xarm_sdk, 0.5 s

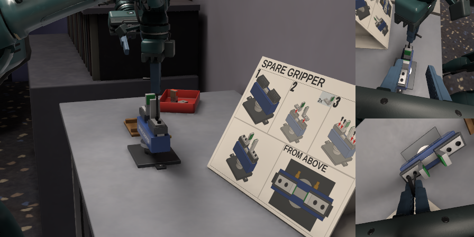R 451 34 196, 1 0 -100, 39 92 0, 5. L 435 174 265, 0 -82 -58, -100 1 -1, 42. Base. Camera 144 -1206 541, 27 91 -31, 96 -28 0
right.set_servo_cartesian([450.7, 33.7, 195.8, 180.0, 0.4, 157.1])
right.set_gripper_position(36)
left.set_servo_cartesian([435.1, 174.0, 264.9, -179.5, -54.7, -90.9])
left.set_gripper_position(328)
base.move(0.0, 0.0, 0.0)

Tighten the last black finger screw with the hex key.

right.set_servo_cartesian([450.8, 31.3, 196.5, 180.3, 0.2, 224.6])
right.set_gripper_position(0)
left.set_servo_cartesian([435.4, 174.2, 264.6, -179.5, -54.7, -90.9])
